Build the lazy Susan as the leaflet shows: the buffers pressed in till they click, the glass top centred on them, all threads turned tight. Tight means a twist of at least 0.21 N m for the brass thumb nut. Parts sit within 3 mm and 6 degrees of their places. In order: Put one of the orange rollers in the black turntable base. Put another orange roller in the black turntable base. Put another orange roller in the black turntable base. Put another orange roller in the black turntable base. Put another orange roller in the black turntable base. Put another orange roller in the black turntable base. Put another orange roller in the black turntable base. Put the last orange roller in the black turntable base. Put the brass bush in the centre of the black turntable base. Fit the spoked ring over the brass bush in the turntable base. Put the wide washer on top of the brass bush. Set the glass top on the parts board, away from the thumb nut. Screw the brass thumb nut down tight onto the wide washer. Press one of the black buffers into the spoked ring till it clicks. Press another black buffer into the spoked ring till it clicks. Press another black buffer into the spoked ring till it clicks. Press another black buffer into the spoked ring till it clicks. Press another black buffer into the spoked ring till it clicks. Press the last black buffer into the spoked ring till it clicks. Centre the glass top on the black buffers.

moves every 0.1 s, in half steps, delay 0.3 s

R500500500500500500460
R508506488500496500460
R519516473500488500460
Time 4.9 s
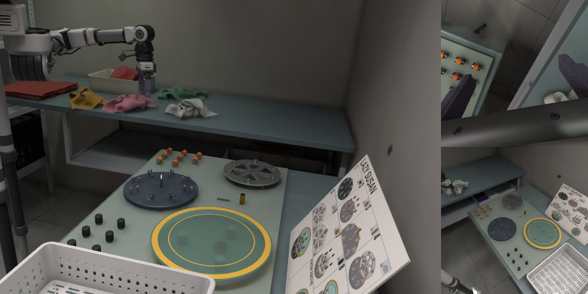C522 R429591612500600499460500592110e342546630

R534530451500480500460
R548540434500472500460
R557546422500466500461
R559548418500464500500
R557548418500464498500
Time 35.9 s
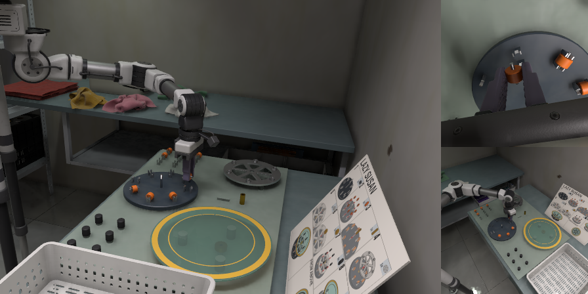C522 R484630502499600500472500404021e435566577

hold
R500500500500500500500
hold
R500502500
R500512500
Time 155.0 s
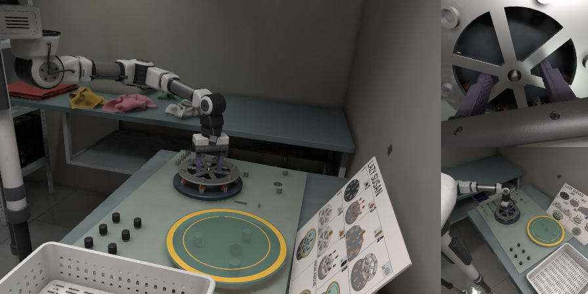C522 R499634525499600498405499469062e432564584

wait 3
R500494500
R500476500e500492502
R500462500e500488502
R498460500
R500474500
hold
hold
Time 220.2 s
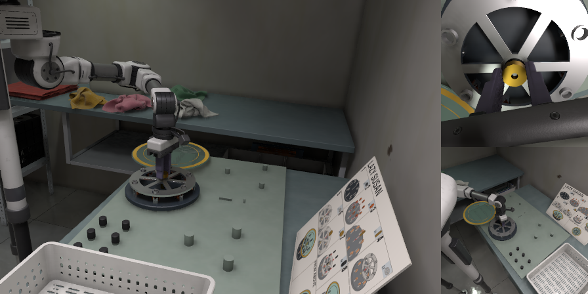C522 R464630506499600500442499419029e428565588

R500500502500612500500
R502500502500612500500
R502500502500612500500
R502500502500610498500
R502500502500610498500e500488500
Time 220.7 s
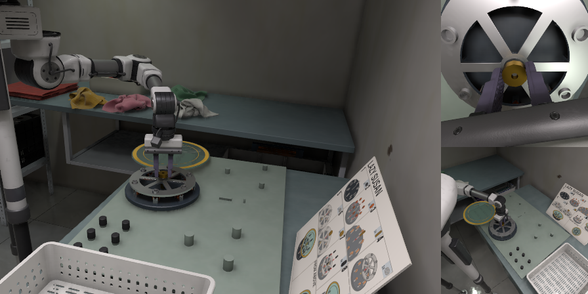C522 R464630506499600500400499508029e429559588

R502500502500610500500
R502500502500612500500
R502500502500612498500
R504500502500610498500e500488500
R504500500500610500500
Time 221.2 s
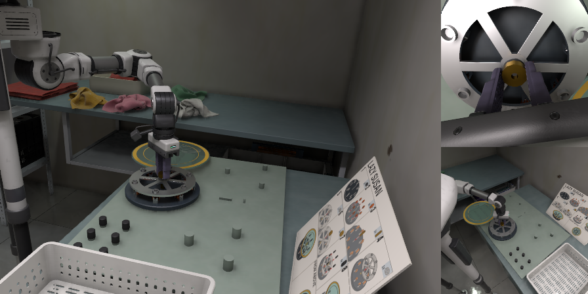C522 R464630506499600500455500589029e429555587

R504500500500612498500
R504500500500612498500e500492500
R502500500500604500500
R502500500500564500500
R502500500500524498500
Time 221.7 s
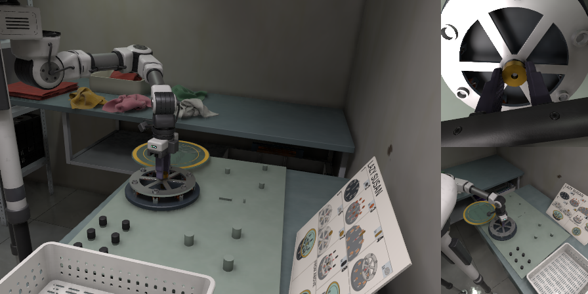C522 R464630506499600500553500585029e430552587

hold
hold
R502500498500500500510
hold
hold
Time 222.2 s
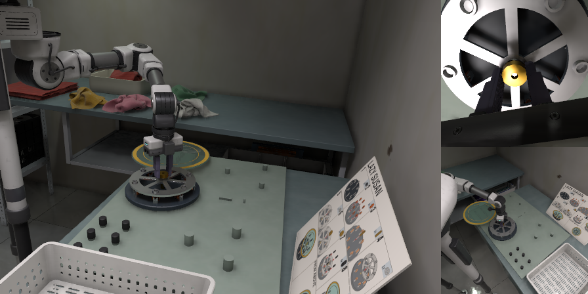C522 R464630506499600500582501557029e430551587

hold
hold
hold
R500500500500492500500
R500500500500454500500
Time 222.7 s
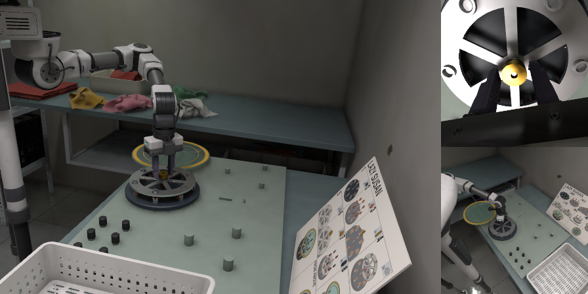C522 R464630506499600500582501557039e430551586

R500500500500412500500
R500500500500392500500e496516506
R500500500500390500500
R500500502500390500500
R500500502500388500500
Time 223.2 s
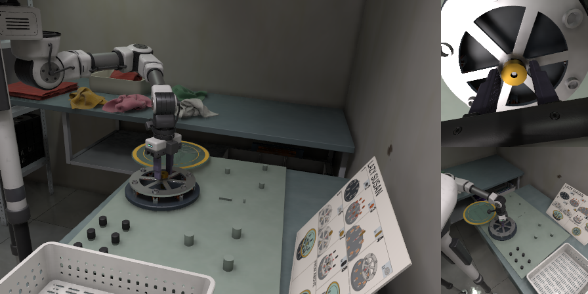C522 R464630506499600500550500586039e430552586

R500500500500388500500
R500500500500388500500e496520504
R500500500500388500500
R500500500500390500500
R500500500500390500500
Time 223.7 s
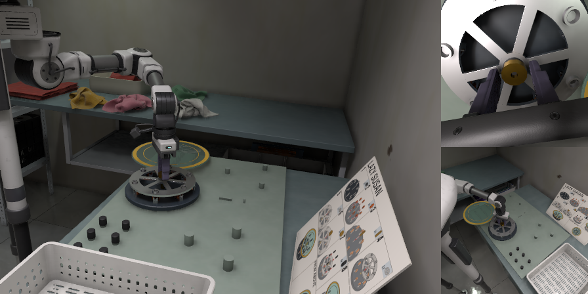C522 R464630506499600500443500582039e429556587

R500500500500388500500
R500500500500388500500e496522502
R500500500500388500500
R500500500500390500500
R500500500500390500500
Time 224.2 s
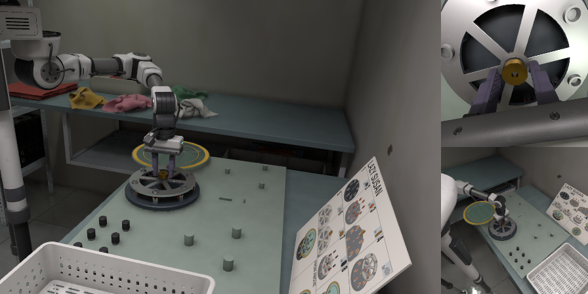C522 R464630506499600500400499494039e428561588

R500500500500388500500
R500500500500388500500e496528498
R500500500500388500500
R500500500500388500500
R500500500500390500500
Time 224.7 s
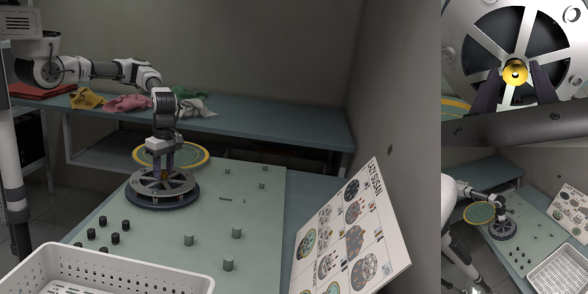C522 R464630506499600500454499411039e427566588

R500500500500390500500
R500500500500388500500
R500500500500388500500e494530498
R500500500500390500500
R500500500500390500500
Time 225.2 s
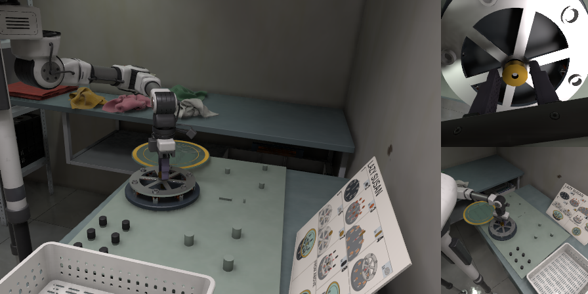C522 R464630506499600499552500415039e426572588

R500500500500388500500
R500500500500396500500
R500500500500434500500e496524494
hold
hold
